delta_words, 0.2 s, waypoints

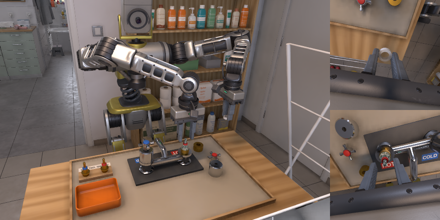R 87 465 724, 0 100 0, -94 0 -34, 36. L 267 442 856, 0 100 0, -31 0 95, 28. Base. Camera 1437, 1 44 90, 100 -2 0

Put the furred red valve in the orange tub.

R down 21 L right 0 close 27 B500500500
